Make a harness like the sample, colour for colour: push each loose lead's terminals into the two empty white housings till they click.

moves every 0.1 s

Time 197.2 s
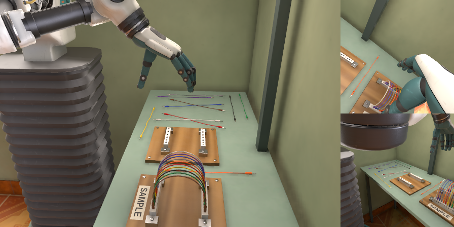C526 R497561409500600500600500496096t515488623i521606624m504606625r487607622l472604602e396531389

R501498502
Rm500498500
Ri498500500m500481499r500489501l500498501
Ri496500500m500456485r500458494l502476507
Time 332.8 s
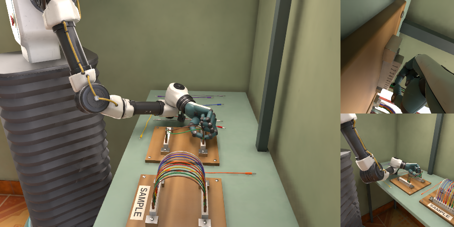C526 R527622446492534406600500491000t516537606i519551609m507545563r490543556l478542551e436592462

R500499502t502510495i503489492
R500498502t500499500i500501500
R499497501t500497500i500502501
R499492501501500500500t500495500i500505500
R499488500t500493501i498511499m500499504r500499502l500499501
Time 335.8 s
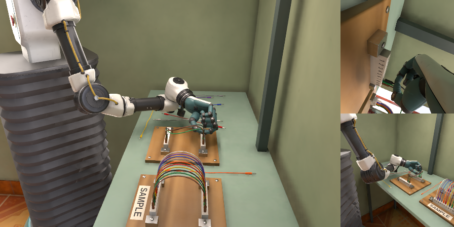C526 R527617447491535407600500491000t517540607i519552609m507543574r490540566l478539559e436592460

R498500500t503518487i504482486m500500497r500500497l501500497
R499502500500500500500t505524481i506477480r500500497
R499505500m500500497r500500497l501500497
R499506500m500500497r500500497
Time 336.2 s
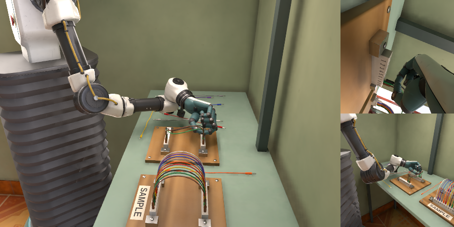C526 R526618446492536407600499491000t517541606i519550608m507543571r490540562l479540556e435592460

R498509500t504523482m500500497r500500497l500500498
R498510499m500500497r500500497l500500498
R498508499m500500497l500500498
R498509499m500500497r500501497l500501498
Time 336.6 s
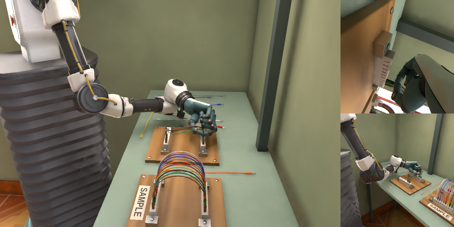C526 R526619446492536407600499491000t517541606i519550608m507543567r490540559l479540553e435592460

Rm500500497l500501498
hold
Rm500501498r499501499l500501499
Rl500501499
Rt504523483
R499505500t503516488i504485487m500500502r500500501l500500501
R499501500t501502498i500500496m499499507r500499504l501498503
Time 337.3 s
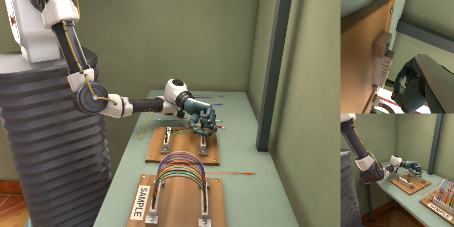C526 R526619446492536407600499491000t517541606i519551608m507544564r490541557l478542551e435592460

R499498501t500491501i498511500m499499506r500499509l500499505
R500495503t500488502i498513500m500500508l500499504
R501490509t500487503i498512501m500500505
R501486516500500500500t500495500i499505500m500500502l500500502
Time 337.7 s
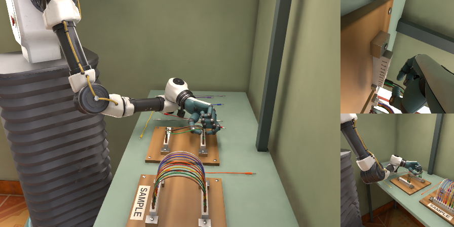C526 R527618447491536407600500491008t517530607i518563607m506543573r490540565l478540557e436592461

R500483519501500502500t500500499i500501500m500500501
R500482518502499504500i500499500l501500502
R501483512504497508500
R500487505506496511500
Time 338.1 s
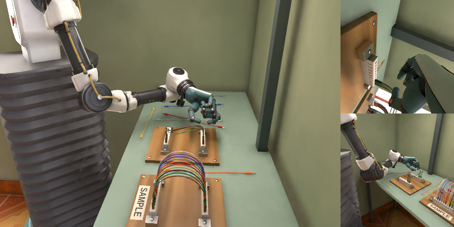C526 R527612454491539408600506493008t517530606i518564608m506543574r490540566l478540559e437592464

R499490501508495513500l500499501
R497493500508493514500
R497493502508490515500
R497494504507489515500
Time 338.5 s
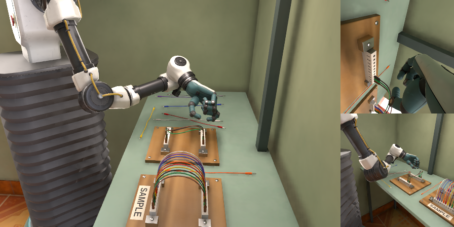C526 R527609454492547412596526505008t517531606i518564608m506543574r490540566l478539559e440590458

R496494506507488514500
R496494508506487514500
R495493509505486513500
R494494510505486513500
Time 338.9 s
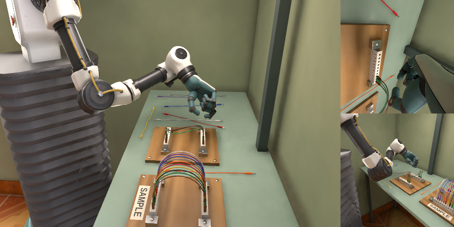C526 R525607457498553415587543525008t517531606i518564608m506543574r490540566l478539560e441587452

R493494511504486512500
R494494512504485512500
R493496511503485512500
R492498510503485513500
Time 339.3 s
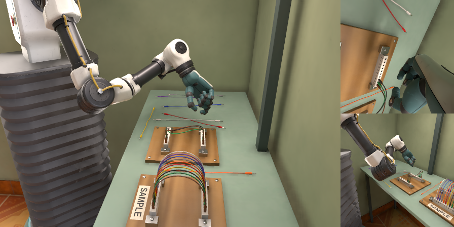C526 R523606462506558418571555544008t517531606i518564608m506543574r490540566l478539560e443584447

R491503508503485513500
R491506507502486513500
R491508506502486513500
R490509505502486513500
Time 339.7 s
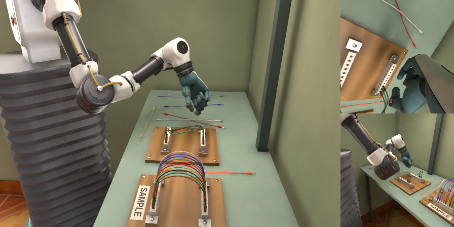C526 R520609465511562422548565559008t517531606i518564608m506543574r490540566l478539560e444581443

R489509504502486514500
R488509505503486514500
R488508505503486513500
R487508505503485513500
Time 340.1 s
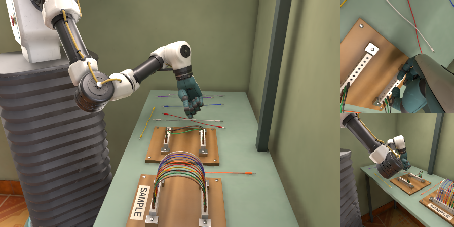C526 R516613466514566426525570567008t517531606i518564608m506543574r490540566l478539560e445577438

R486507505503485513500
R486506506504486513500
R485506506504486513500
R484505506505486513500
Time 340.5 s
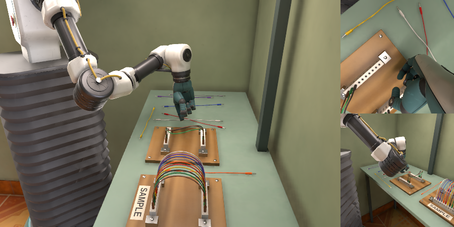C526 R510617468517573434494568573008t517531606i518564608m506543574r490540566l478539560e446574434

R483504505505486513500
R483504505505486512500
R482503506506486512500
R481502506506486513500
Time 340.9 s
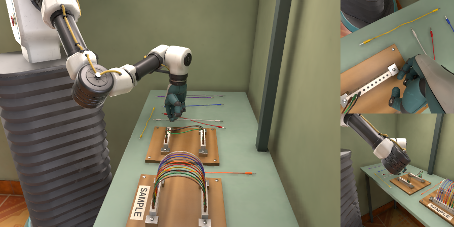C526 R503619471516580443468559574008t517531606i518564608m506543574r490540566l478539560e447569430

R481501506506486513500
R481501506507486512500
R480499506507486512500
R478498506507487513500
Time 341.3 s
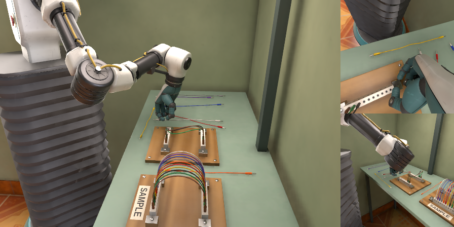C526 R495620473512588453444545569008t517531606i518564608m506543574r490540566l478539560e448565427

R477497506508487513500
R478497505509487512500
R478495505509487512500
R477495505509488513500
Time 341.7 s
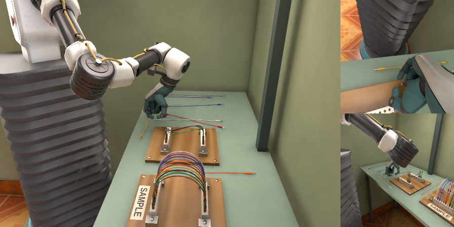C526 R485619476504594465425525561008t517531606i518564608m506543574r490540566l478539560e449560424

R477495506509489512500
R479497505509490511500
R482503504508491509500
R486510503506493508500
